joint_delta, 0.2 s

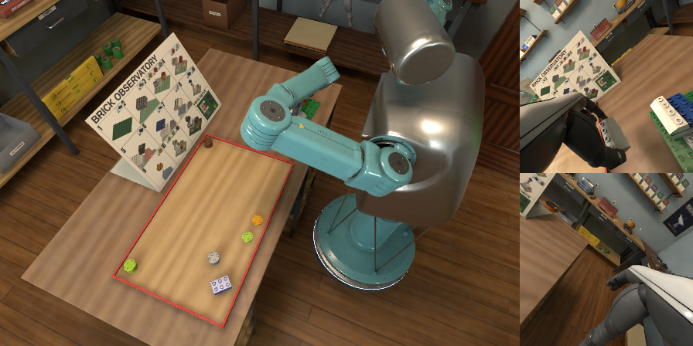R joints 128 98 -76 131 -95 91 -137, 420 -420 205, 0 0 -100, 98 -20 0, 96, tips 15 -12 123, 21 106 124, 4 106 125. L joints 127 16 -96 127 73 -97 119, 454 34 117, 0 1 -100, -98 -18 0, 38, tips 15 -11 124, 15 -83 125, 6 -45 63. Torso joints 144. Base. Camera 229 743 888, 21 -51 -83, -92 -40 1

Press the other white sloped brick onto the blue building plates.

R499502498501499498500500 L492414507425484531455485t501480498i502520498m500500501
